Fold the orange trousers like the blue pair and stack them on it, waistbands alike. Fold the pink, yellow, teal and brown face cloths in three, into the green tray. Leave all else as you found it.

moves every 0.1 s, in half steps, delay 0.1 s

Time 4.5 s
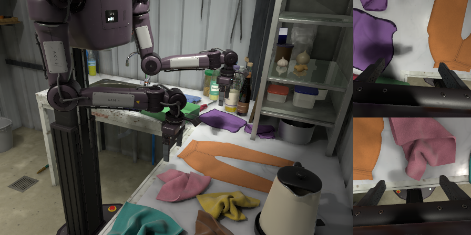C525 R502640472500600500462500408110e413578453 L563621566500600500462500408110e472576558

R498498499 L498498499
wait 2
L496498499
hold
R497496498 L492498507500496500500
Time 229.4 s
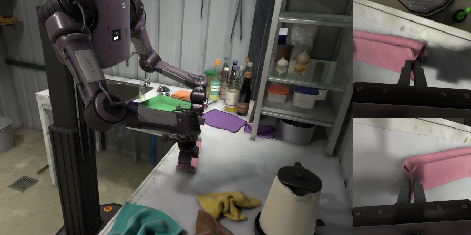C525 R517662484506593535517464592007e454575417 L526662534494593465517536592006e468583596

R516464477492502501500 L520462475510502497500
R519460469490502503500 L523458467510502497500e547492481
R519458469490502503500 L523460464510502497500e560482488
R518458471489502501500 L523458467511502499500e565474487
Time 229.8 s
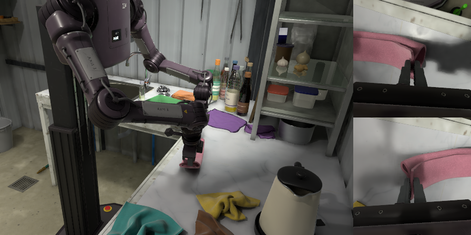C525 R522653478506596529519471594006e458571415 L532654527495596472519529594006e477581593

R519460469489502501500 L522458469510502500500e566470483
R524466463493502502500 L527466462508504499500e568470474
R528472454493504502500 L535472454e571470464
R532476449 L538474448503504500500e569468457
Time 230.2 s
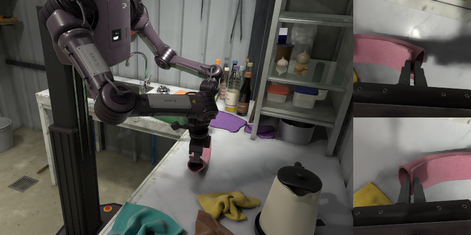C525 R527646469505597522521477595005e462567414 L538646519495597477521523595006e491574588

R534476450496504502500 L539474449504504498500e564462453
R531474450494504501500 L536472450504502498500e562458449
R531474453494502501500 L536472450506502499500e558456444
R532474452496504502500e528466496 L536474450504504498500e555454439
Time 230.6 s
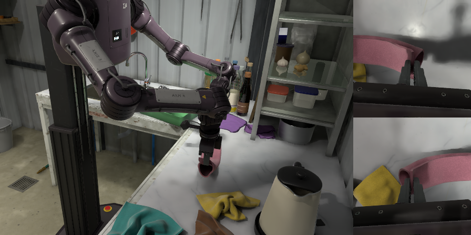C525 R535641458505598519524481595005e466562413 L547641507495598481523520595006e505565578

R530476455497504500500e528462496 L535476454504504498500e545454441
R516484472 L522484474e526470460
R502494491497500500500
hold
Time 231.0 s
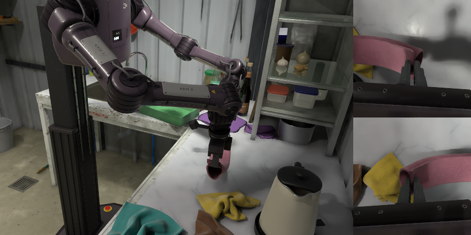C525 R540638452504598517525482595005e470557412 L553638501495598483525518595006e511559570

hold
hold
L498498499
hold
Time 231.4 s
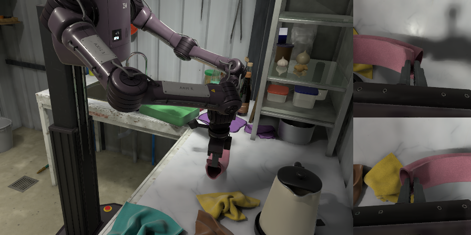C525 R540638452504599516525483595005e470557412 L553638501495598483525518595006e511559570

R499500502
hold
hold
hold
R508482496e514482501 L510484500e513482490
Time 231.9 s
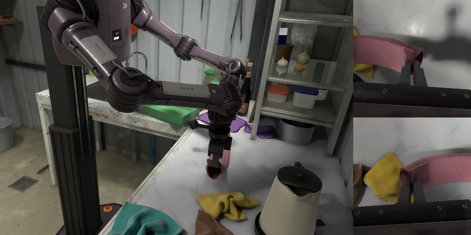C525 R540638452504599516525483595005e470557412 L553638501495598483525518595006e511559570

R520466490e524466501 L521468499e524466486
R524460488e527460501 L527460498e523460483
R520464490e525464504 L524464498e521462483
R512476494e516478505 L513476500e514474485
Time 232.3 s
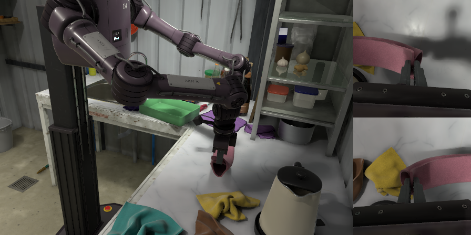C525 R544631450504599517525483595005e474549412 L558632501495598483525518595006e515552569

Re509490507
R494498501500500500500
hold
L497498500
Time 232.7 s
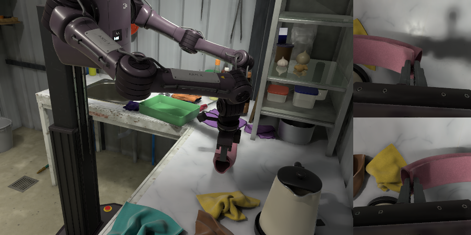C525 R545630450504599517525483595005e475548411 L559630501495598483525518595006e516551569

hold
B500500502
B500500507
B500500515
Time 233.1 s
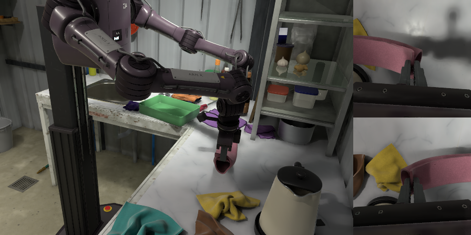C525 R546630451504598517524483595005e476548412 L559630502496598483524518595006e515551569

B500500524
B500500532
B500500539
B500500546
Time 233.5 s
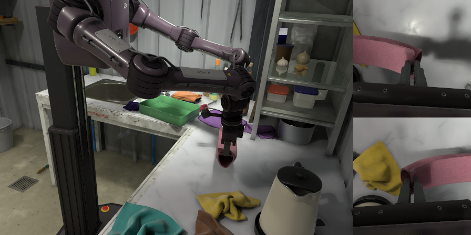C525 R551630463503598517515483597005e485548418 L559630515497598483515518597006e509551578

B500500553
B500500559
B500500564
B500500568
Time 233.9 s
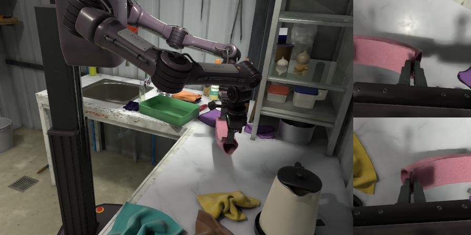C525 R558630488499598517498483598005e500548432 L557630540500598482498518598006e496551594

R497498500 B500500573
B500500576
B500500578
B500500580
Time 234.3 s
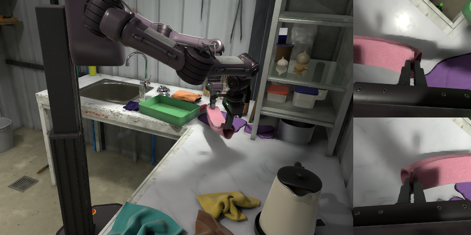C525 R559630521495598517475483595005e517548453 L546630572504598483475518595006e475551610

B500500581
B500500581
B500500579
B500500577
